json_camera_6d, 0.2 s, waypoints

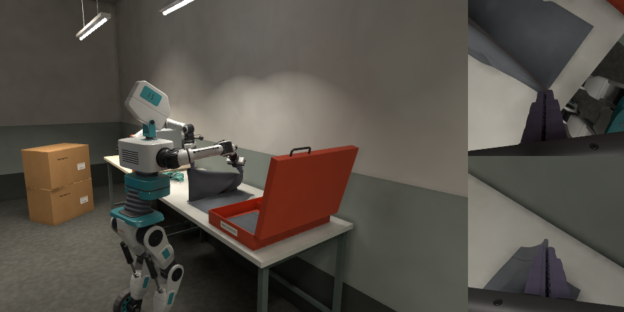R 55 116 2255, 29 57 77, 91 8 -41, 3. L -276 76 1999, 9 98 17, -14 18 -97, 2. Base. Camera 1512, 1 -98 -19
{"right": {"position": [0.055, 0.116, 2.255], "rotation": [0.296, -0.819, 0.491, 0.910, 0.085, -0.406], "gripper": 0.003}, "left": {"position": [-0.276, 0.076, 1.999], "rotation": [0.987, -0.063, -0.150, -0.137, 0.179, -0.974], "gripper": 0.002}, "base": [0.000, 0.000, 0.000]}

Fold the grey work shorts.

{"right": {"position": [0.037, 0.110, 2.278], "rotation": [0.272, -0.822, 0.500, 0.924, 0.078, -0.375], "gripper": 0.001}, "left": {"position": [-0.285, 0.074, 2.010], "rotation": [0.991, -0.070, -0.113, -0.099, 0.180, -0.979], "gripper": 0.001}, "base": [0.000, 0.000, -0.036]}
